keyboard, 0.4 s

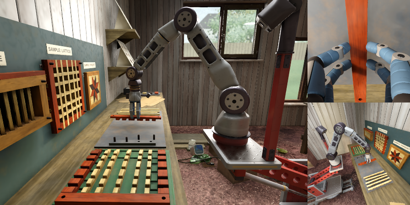R -109 312 1002, 0 100 1, -1 1 -100, 26, tips 19 -21 146, 18 21 146, -18 21 146, -18 -21 146. Camera 1245, 0 23 97, 100 0 0

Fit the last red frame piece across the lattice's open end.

> s99 e1 x15
